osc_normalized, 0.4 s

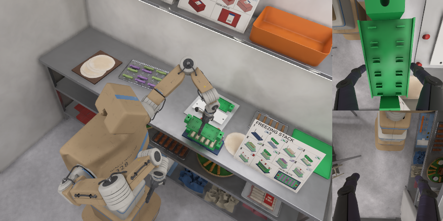R 282 -32 242, 0 0 -100, 0 100 0, 126, tips 0 -74 146, 0 74 147. L 303 477 169, 1 -2 -100, 0 100 -2, 98, tips 0 59 146, 0 -56 147. Base. Camera 474 -448 1414, -27 57 -78, 84 53 9

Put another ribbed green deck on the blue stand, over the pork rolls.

[0.000, 0.000, 0.000, 0.000, 0.000, 0.000, -1.00, 0.000, 0.000, 0.000, 0.000, 0.000, 0.000, 0.082, 0.182, -0.084, 0.000, 0.000, 0.000, -0.33, 0.000, 0.000, 0.000, 0.000, 0.000, 0.000, 0.000, 0.000, 0.000]
